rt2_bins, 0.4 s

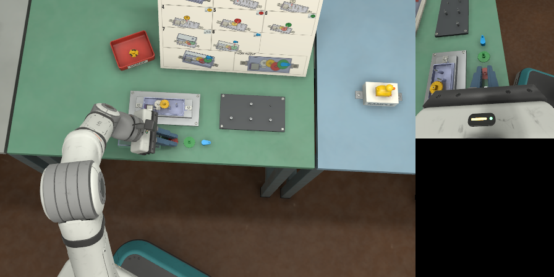R 532 138 20, 31 -64 -70, -90 -43 -1, 11. Camera 281 -100 1291, 23 12 -97, 48 -88 1

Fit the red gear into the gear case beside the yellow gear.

0 128 128 131 128 128 128 255
